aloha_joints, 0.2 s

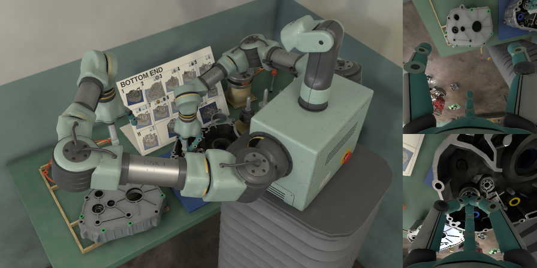R joints 75 19 -100 96 -134 92 58, 460 -44 119, 0 0 -100, -100 8 0, 1, tips 0 -10 147, 6 3 148, -8 4 147. L joints 109 50 -95 107 -115 117 -72, 465 261 402, 0 0 -100, 0 -100 0, 142, tips 0 82 147, 71 -41 147, -71 -41 147. Torso joints 466. Base. Camera -295 785 1295, 46 -54 -70, -76 -65 0
[1.908, 0.870, -1.663, 1.868, -2.005, 2.043, -1.256, 1.00, 0.000, 0.082, 0.147, 0.071, -0.041, 0.147, -0.071, -0.041, 0.147, 1.313, 0.325, -1.749, 1.678, -2.333, 1.607, 1.012, 0.01, 0.000, -0.010, 0.147, 0.006, 0.003, 0.148, -0.008, 0.004, 0.147, 0.466, 0.000, 0.000, 0.000]

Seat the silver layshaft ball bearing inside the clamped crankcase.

[1.908, 0.870, -1.663, 1.868, -2.005, 2.043, -1.256, 1.00, 0.000, 0.082, 0.147, 0.071, -0.041, 0.147, -0.071, -0.041, 0.147, 1.310, 0.325, -1.750, 1.677, -2.336, 1.605, 1.013, 0.00, 0.000, -0.006, 0.147, 0.004, 0.002, 0.147, -0.004, 0.002, 0.146, 0.466, 0.000, 0.000, 0.000]
